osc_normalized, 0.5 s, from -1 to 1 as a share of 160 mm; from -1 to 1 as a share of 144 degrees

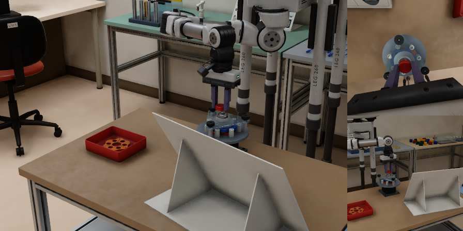R 657 32 952, 1 0 -100, 1 -100 0, 31. Base. Camera 2000 778 1591, -75 -52 -40, -56 83 -1

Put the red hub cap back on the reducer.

[-0.028, 0.015, -0.040, 0.000, 0.000, 0.000, 0.97, 0.000, 0.000, 0.000]
